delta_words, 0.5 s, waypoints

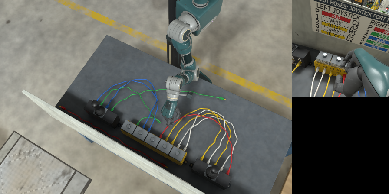R 29 1523 478, 27 91 -30, -60 -9 -79, 13, tips 17 27 107, 17 67 108, 6 43 74, -10 40 66, -22 40 59. Base. Camera 1760, -8 92 38, 100 9 0

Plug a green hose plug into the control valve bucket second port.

R right 139 down 46 away 17 tipaway 7 ccw 5 tipleft 2 open 1t500500500i500500500m500500500r500500500l500500500 B500500500
